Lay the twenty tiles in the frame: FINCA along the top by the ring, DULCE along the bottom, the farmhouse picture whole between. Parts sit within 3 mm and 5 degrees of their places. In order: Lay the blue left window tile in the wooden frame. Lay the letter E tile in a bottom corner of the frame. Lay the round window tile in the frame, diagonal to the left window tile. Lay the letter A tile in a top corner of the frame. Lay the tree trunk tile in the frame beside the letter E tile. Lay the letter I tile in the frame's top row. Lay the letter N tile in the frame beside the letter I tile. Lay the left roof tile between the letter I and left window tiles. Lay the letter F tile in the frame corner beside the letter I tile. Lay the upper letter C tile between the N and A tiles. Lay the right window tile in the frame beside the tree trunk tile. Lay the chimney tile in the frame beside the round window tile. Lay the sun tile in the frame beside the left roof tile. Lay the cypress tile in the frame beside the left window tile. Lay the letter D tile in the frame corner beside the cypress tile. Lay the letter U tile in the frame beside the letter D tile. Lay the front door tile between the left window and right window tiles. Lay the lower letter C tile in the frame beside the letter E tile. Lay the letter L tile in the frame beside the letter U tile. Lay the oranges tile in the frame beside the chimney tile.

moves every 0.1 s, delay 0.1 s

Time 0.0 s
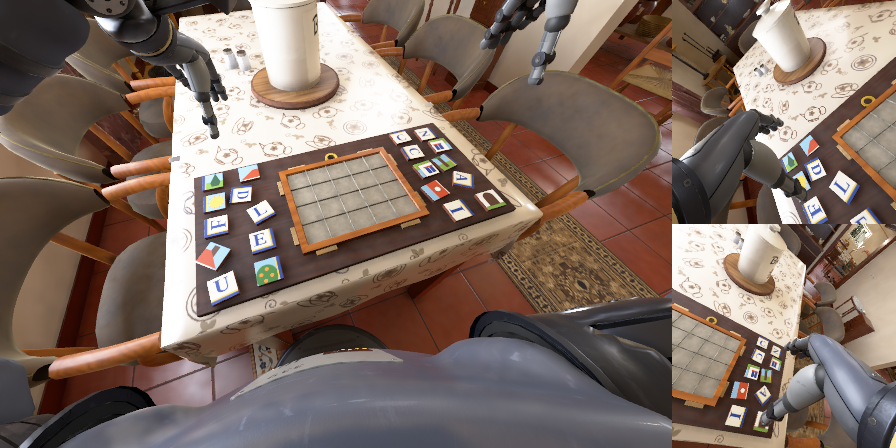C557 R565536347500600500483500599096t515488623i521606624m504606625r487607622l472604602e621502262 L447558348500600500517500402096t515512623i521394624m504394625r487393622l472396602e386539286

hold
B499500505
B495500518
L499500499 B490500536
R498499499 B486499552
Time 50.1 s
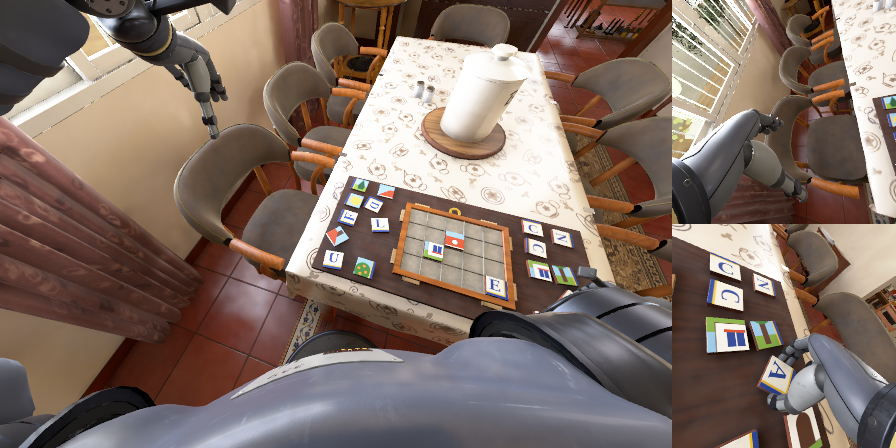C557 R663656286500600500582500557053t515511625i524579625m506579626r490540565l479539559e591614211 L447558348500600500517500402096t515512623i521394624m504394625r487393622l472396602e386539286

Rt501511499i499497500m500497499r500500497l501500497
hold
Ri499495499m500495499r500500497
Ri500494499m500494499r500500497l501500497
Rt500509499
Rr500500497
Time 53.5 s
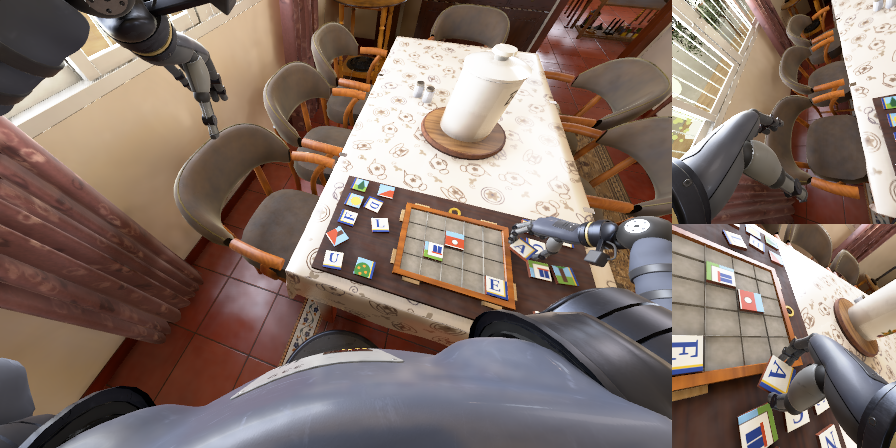C557 R637646324503600496444505583051t515512624i524578625m506578625r490543556l478541551e623594233 L447558348500600500517500402096t515512623i521394624m504394625r487393622l472396602e385539286

R488502516500480500500
R488503517500480500500
R488503517500481499500
R488503517499481499500
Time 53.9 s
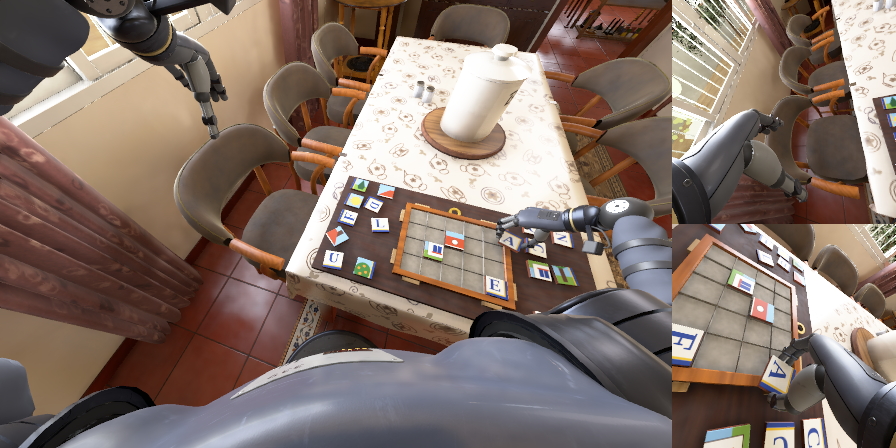C557 R632647331504600497422505563051t515512624i524578625m506578625r490543556l478541551e625592245 L447558348500600500517500402096t515512623i521394624m504394625r487393622l472396602e385539286

R489503515499481500500
R491503513500481500500
R493503509501485500500
R495503506500490500500
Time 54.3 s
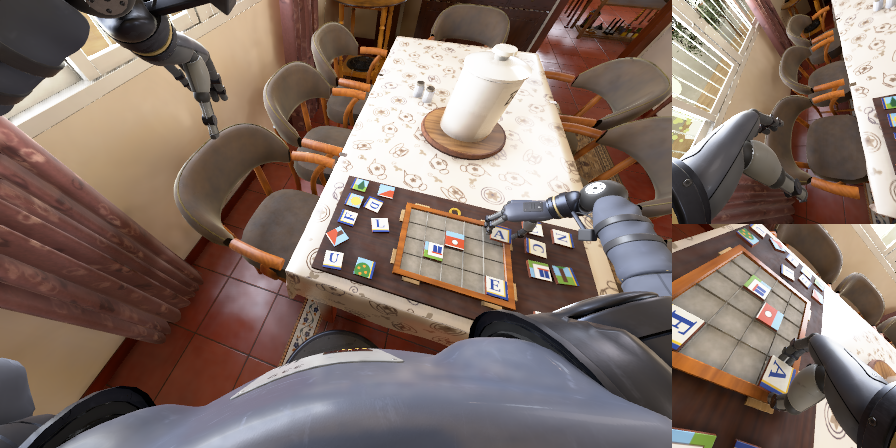C557 R628648337506600497408506539051t515512624i524578625m506578625r490543556l478541551e626590257 L447558348500600500517500402096t515512623i521394624m504394625r487393622l472396602e386539286

R497503503500495500500
R499502501
R500502500
hold
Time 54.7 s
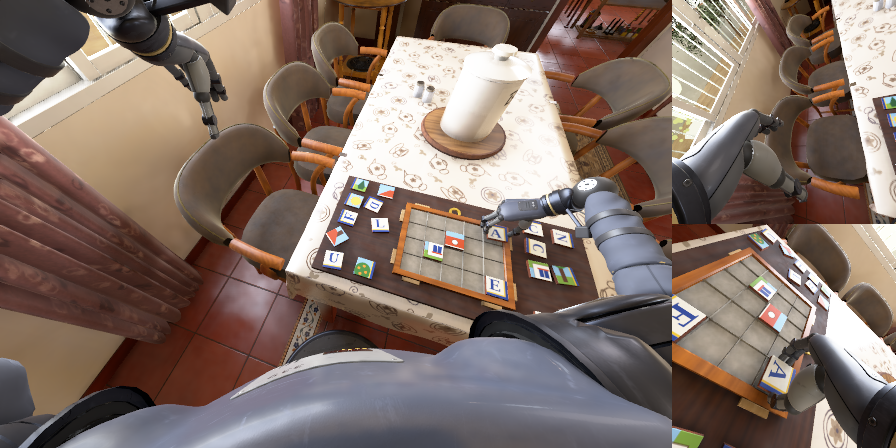C557 R627649338506600498406506532051t515512624i524578625m506578625r490543556l478541551e625590261 L447558348500600500517500402096t515512623i521394624m504394625r487393622l472396602e386539286

hold
hold
R499503499
R498505499
R499506500
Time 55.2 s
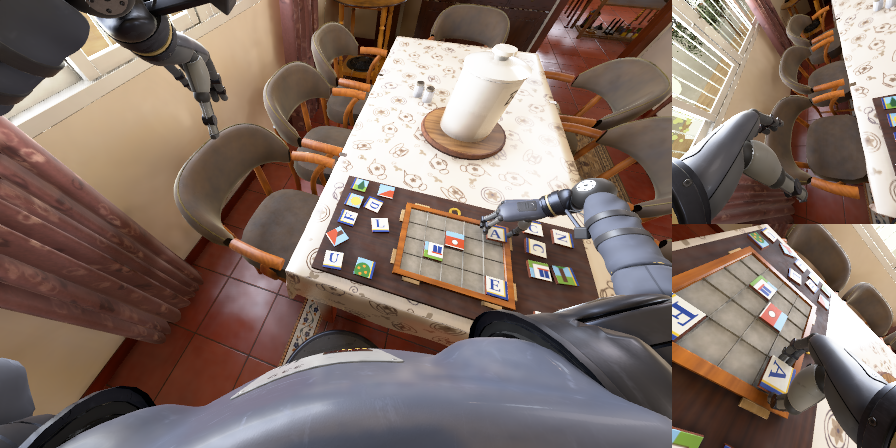C557 R626651338506600498406506533051t515512624i524578625m506578625r490543556l478541551e625590261 L447558348500600500517500402096t515512623i521394624m504394625r487393622l472396602e386539286

R500505501
R500503500
hold
hold
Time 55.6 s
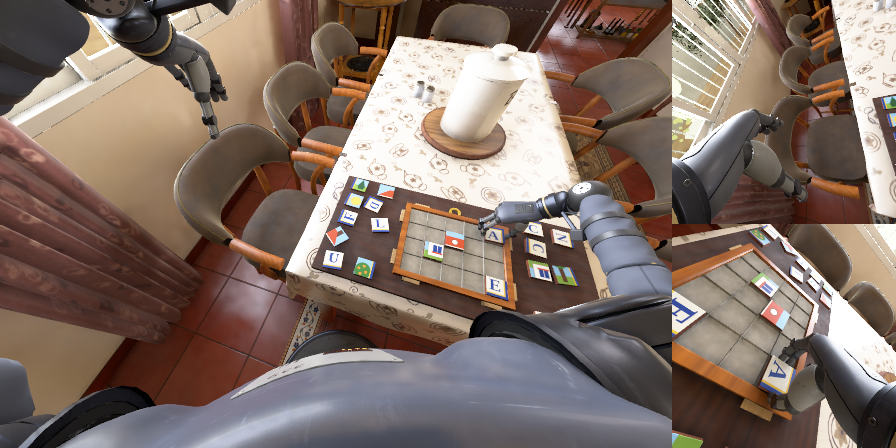C557 R626652338506600498406506533051t515512624i524578625m506578625r490543556l478541551e624591262 L447558348500600500517500402096t515512623i521394624m504394625r487393622l472396602e385539286

R500500500t501508500i500496500m500496500
R500501500t500503500i500499500m500499500
Rt500499500i500501500m500501500
Rt500498500i500502500m500502500
R500499500t500496500i500503500m500503500
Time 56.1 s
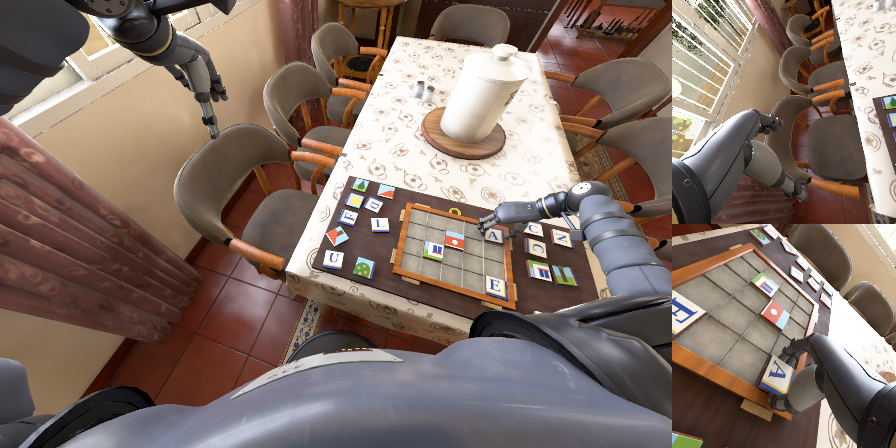C557 R626653338506600498406506533053t515511624i524579625m506580626r490543556l478541551e624591262 L447558348500600500517500402096t515512623i521394624m504394625r487393622l472396602e386539286

R500496500t500495500i500504500m500504500
R500491500t500493500i500509500m500509500r500498504l500500503
R501488499500501500500t500495500r500499504l500499503
R504489497500505500500r500498507l501498506
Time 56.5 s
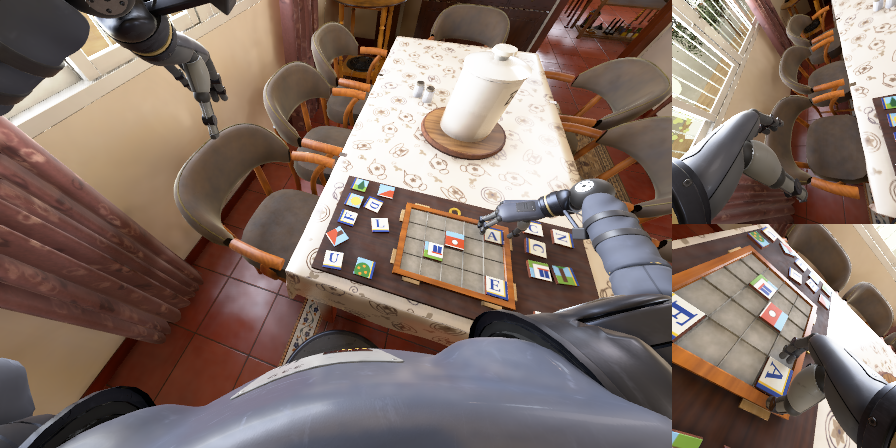C557 R626650338506600498406506533066t515506625i524586625m507586626r490542558l478541552e625591261 L447558348500600500517500402096t515512623i521394624m504394625r487393622l472396602e385539286

R507491494500509500500l500499504
R512492490500514501500r500500504l500500503
R515492487500517501500r500500502l500500502e505496476
R518494485501518501500r500500502e504497474
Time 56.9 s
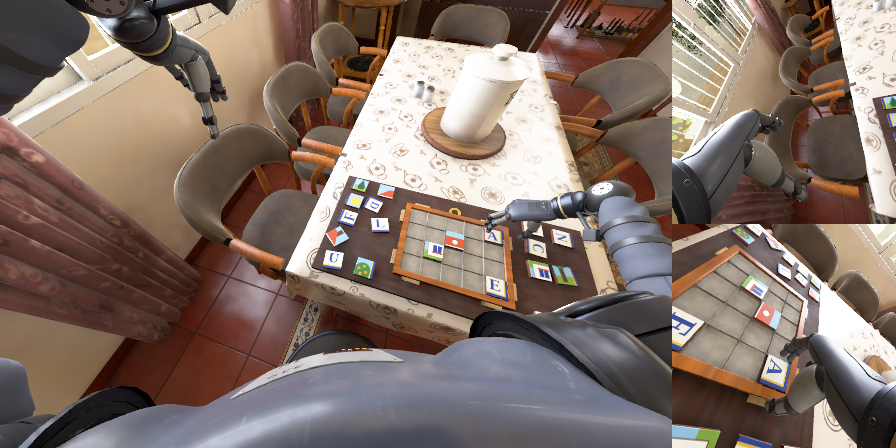C557 R630646335505600497412506547071t515504624i524589625m507589626r490541563l478540557e626589256 L447558348500600500517500402096t515512623i521394624m504394625r487393622l472396602e386539286

R520495484501518500500t500501500
R521496484500519500500r500500502l501500501
R521496484500519501500
R520498484501519501500l501500501
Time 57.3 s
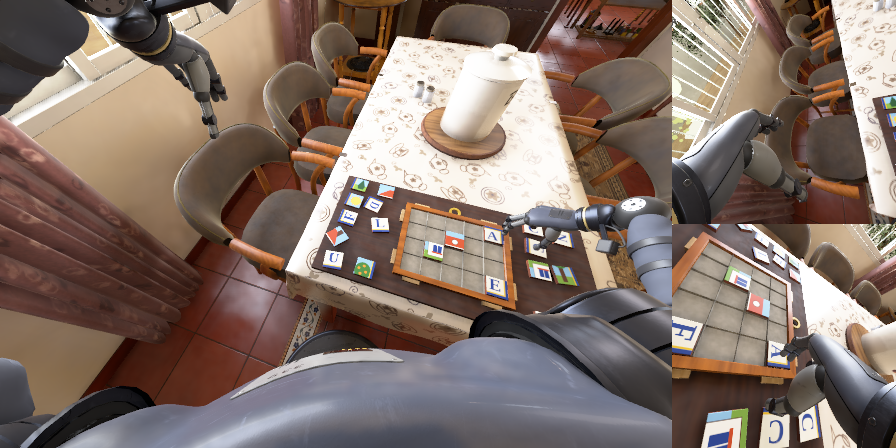C557 R637644330504600497426505567070t515504624i524589625m507589626r490541565l478539558e627589245 L447558348500600500517500402096t515512623i521394624m504394625r487393622l472396602e386539286

R520499483500518500500r500499500
R520500483500518500500
R521501483501518500500
R521503484501518500500
